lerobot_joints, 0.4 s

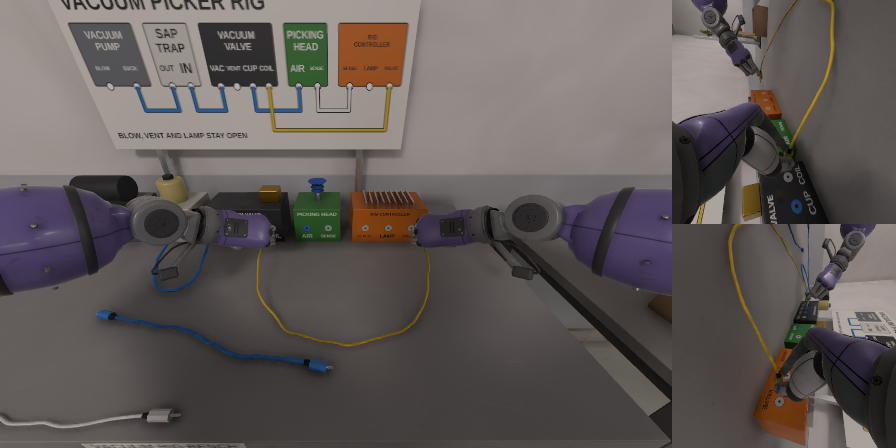R joints 133 58 -107 95 114 -21 -87, 667 -194 64, 76 0 -64, 0 100 0, 2, tips 14 34 124, 16 58 125, 7 45 63, -10 43 56. L joints 134 55 -109 97 104 -18 -75, 666 166 63, 77 0 -64, 0 100 0, 2, tips 15 -34 124, 16 -58 125, 6 -45 63, -10 -43 56. Torso joints 275. Base. Head 0 31. Camera 215 0 380, 86 0 -52, 0 -100 0
{"right_j1.pos": 133.0, "right_j2.pos": 57.6, "right_j3.pos": -107.5, "right_j4.pos": 94.5, "right_j5.pos": 113.8, "right_j6.pos": -20.8, "right_j7.pos": -87.0, "right_grip.pos": 2, "right_thumb_x.pos": 14.0, "right_thumb_y.pos": 34.4, "right_thumb_z.pos": 124.1, "right_index_x.pos": 16.2, "right_index_y.pos": 57.6, "right_index_z.pos": 124.8, "right_middle_x.pos": 6.9, "right_middle_y.pos": 44.7, "right_middle_z.pos": 63.3, "right_ring_x.pos": -10.4, "right_ring_y.pos": 43.2, "right_ring_z.pos": 56.5, "left_j1.pos": 134.2, "left_j2.pos": 54.7, "left_j3.pos": -109.3, "left_j4.pos": 96.5, "left_j5.pos": 103.6, "left_j6.pos": -18.3, "left_j7.pos": -74.7, "left_grip.pos": 2, "left_thumb_x.pos": 14.7, "left_thumb_y.pos": -34.5, "left_thumb_z.pos": 124.1, "left_index_x.pos": 16.0, "left_index_y.pos": -57.6, "left_index_z.pos": 124.9, "left_middle_x.pos": 6.5, "left_middle_y.pos": -44.9, "left_middle_z.pos": 62.9, "left_ring_x.pos": -9.8, "left_ring_y.pos": -42.8, "left_ring_z.pos": 56.4, "t1.pos": 274.6, "forward.pos": 0.0, "left.pos": 0.0, "turn_left.pos": 0.0, "pan.pos": 0.1, "tilt.pos": 31.0}

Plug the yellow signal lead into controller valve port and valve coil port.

{"right_j1.pos": 125.7, "right_j2.pos": 52.2, "right_j3.pos": -100.0, "right_j4.pos": 83.5, "right_j5.pos": 119.9, "right_j6.pos": -24.4, "right_j7.pos": -96.6, "right_grip.pos": 0, "right_thumb_x.pos": 15.7, "right_thumb_y.pos": 41.2, "right_thumb_z.pos": 122.1, "right_index_x.pos": 17.1, "right_index_y.pos": 51.0, "right_index_z.pos": 122.6, "right_middle_x.pos": 6.8, "right_middle_y.pos": 44.7, "right_middle_z.pos": 63.5, "right_ring_x.pos": -10.3, "right_ring_y.pos": 42.4, "right_ring_z.pos": 56.2, "left_j1.pos": 126.7, "left_j2.pos": 49.8, "left_j3.pos": -101.3, "left_j4.pos": 85.7, "left_j5.pos": 111.6, "left_j6.pos": -21.8, "left_j7.pos": -86.5, "left_grip.pos": 0, "left_thumb_x.pos": 16.5, "left_thumb_y.pos": -41.9, "left_thumb_z.pos": 121.9, "left_index_x.pos": 17.0, "left_index_y.pos": -50.7, "left_index_z.pos": 122.6, "left_middle_x.pos": 6.4, "left_middle_y.pos": -45.0, "left_middle_z.pos": 62.9, "left_ring_x.pos": -9.8, "left_ring_y.pos": -42.2, "left_ring_z.pos": 56.1, "t1.pos": 274.6, "forward.pos": 0.0, "left.pos": 0.3, "turn_left.pos": 0.0, "pan.pos": 0.1, "tilt.pos": 31.0}
